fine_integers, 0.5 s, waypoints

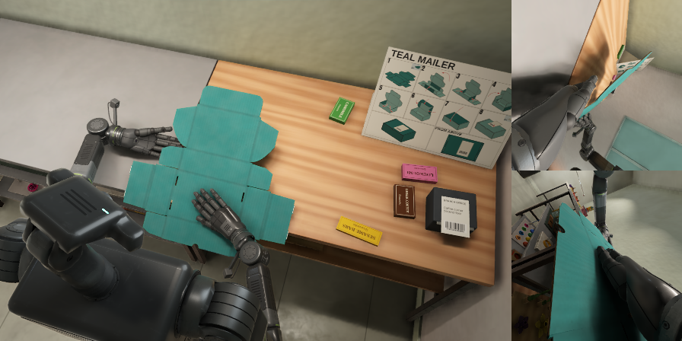R 371 -39 736, 64 31 -70, 16 84 52, 29, tips 55 104 74, 27 144 97, 4 153 103, -18 144 98, -40 123 85. L 496 184 890, -27 -83 49, -43 56 71, 14, tips 56 -104 74, 25 -135 106, 4 -131 119, -13 -114 119, -40 -123 85. Base. Camera -88 -335 1969, 45 16 -88, 28 -96 -4
37056,-3926,73597,4439,23916,6104,2913,5467,10413,7399,2664,14355,9672,436,15297,10260,-1756,14450,9781,-3954,12333,8481,49591,18429,89009,9444,-4832,2752,1406,5577,-10385,7448,2476,-13531,10608,436,-13051,11949,-1328,-11399,11892,-4038,-12258,8487,0,0,0

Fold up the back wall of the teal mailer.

36624,-4166,72360,4927,25210,5493,3083,5861,9919,7903,2652,13778,10267,484,15122,10386,-1748,14463,9766,-3951,12334,8478,49137,14195,88876,9160,-5302,2814,1394,5638,-10355,7432,2480,-13552,10581,434,-13034,11958,-1321,-11382,11899,-4046,-12259,8483,-9,-9,2
